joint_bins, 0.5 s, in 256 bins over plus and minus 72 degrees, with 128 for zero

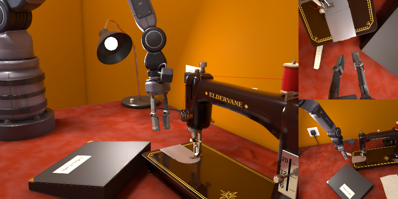R joints -38 53 104 -24 16 61, 385 271 838, 18 0 -98, 0 -100 0, 17. Camera 1009 -119 1093, -84 48 -26, 50 87 0

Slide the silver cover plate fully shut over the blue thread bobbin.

126 117 133 133 133 124 219
